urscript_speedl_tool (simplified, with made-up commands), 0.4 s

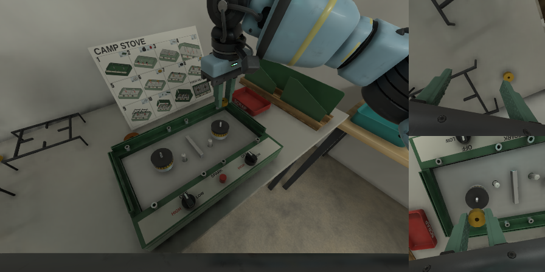R 52 258 355, 2 100 1, -81 3 -59, 25. L -613 336 247, 0 100 1, -99 0 15, 78. Base. Head 0 49. Camera 1320, 0 76 66, 100 0 0

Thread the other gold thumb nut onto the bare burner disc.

right: speedl(in_tool([0.000, 0.000, 0.000, 0.00, 0.00, 0.00]), a=5)
right: rq_move(255)
left: speedl(in_tool([0.000, 0.000, 0.000, 0.00, 0.00, 0.00]), a=5)
left: rq_move(73)
set_base([-0.004, 0.021, -0.050])
set_head([0.00, 0.00])
